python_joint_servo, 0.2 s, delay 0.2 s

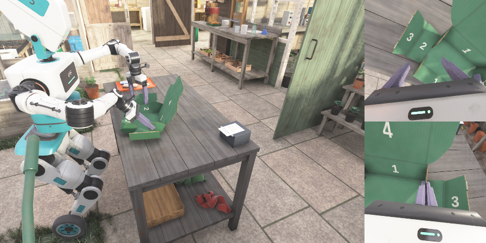R joints 93 37 -106 118 -137 74 -88, 541 -120 54, 66 2 -75, 2 -100 -1, 3. L joints 102 30 -95 97 -81 90 -68, 465 120 108, 2 2 -100, 72 -70 0, 108. Torso joints 247. Base. Camera 581 -1070 689, 11 84 -54, 99 -13 1
right.servo_j([1.620, 0.639, -1.843, 2.064, -2.396, 1.286, -1.530])
right.gripper.move(0.003)
left.servo_j([1.773, 0.531, -1.663, 1.694, -1.419, 1.572, -1.191])
left.gripper.move(0.108)
torso.move(0.247)
base.move(0.000, 0.000, 0.000)

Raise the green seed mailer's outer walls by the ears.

right.servo_j([1.634, 0.625, -1.857, 2.013, -2.268, 1.254, -1.592])
left.servo_j([1.794, 0.533, -1.684, 1.679, -1.371, 1.571, -0.775])
left.gripper.move(0.127)
base.move(0.000, 0.000, 0.001)
